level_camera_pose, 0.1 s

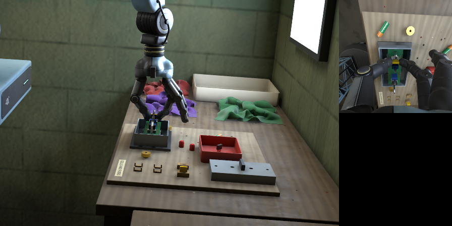R -16 439 1648, 6 100 1, 100 -6 -3, 13, tips 0 -19 176, 30 95 176, 0 18 178, -30 95 176. Camera 1326, 2 26 97, 100 -7 0
R496610662506600501600494497013t500500500i500500500m500500500r500500500

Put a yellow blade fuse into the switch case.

R496610662506600501600494497000t500510497m500484494
